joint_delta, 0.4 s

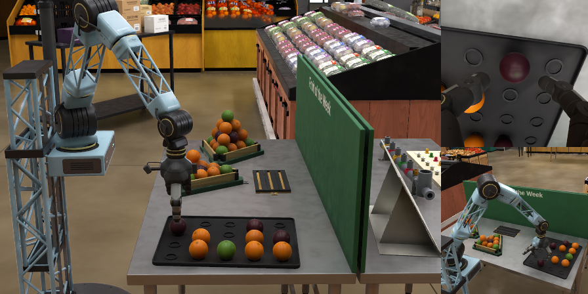R joints 64 29 17 112 -13 40 -127, 445 -461 91, 0 0 -100, 4 100 0, 67, tips 0 -46 176, 30 125 157, 0 44 178, -30 125 157. Torso joints 487. Base. Camera 487 -2325 845, 5 96 -28, 100 -5 -1

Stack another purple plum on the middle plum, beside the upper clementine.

R491525490508488467511491t500505500i500500500m500495500r500500500 B500500500
